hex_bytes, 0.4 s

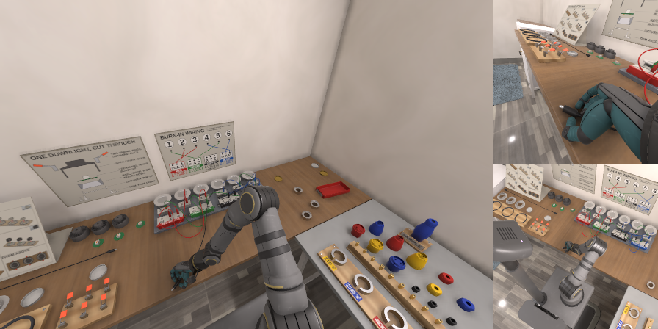R -272 759 263, -27 84 -47, -87 0 49, 10, tips 15 23 90, 14 56 91, 5 36 62. Base. Camera 757, 0 57 82, 100 0 0

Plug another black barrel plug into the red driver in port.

800800800800800800F167FA8058007FD7F88028007F7811800800800
